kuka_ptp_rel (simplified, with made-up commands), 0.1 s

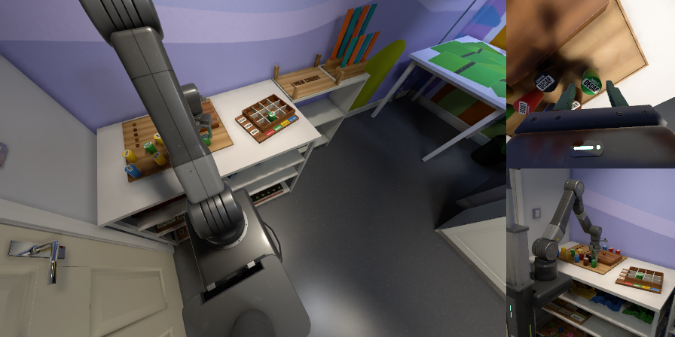R joints 0 45 96 0 39 33, 519 -65 79, 0 0 -100, -55 -84 0, 58. Torso joints 534. Base. Camera -108 -30 720, 46 -23 -86, -44 -90 0

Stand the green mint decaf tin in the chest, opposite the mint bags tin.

PTP_REL {A1 -0.04, A2 0.64, A3 0.11, A4 0.00, A5 -0.75, A6 0.04}
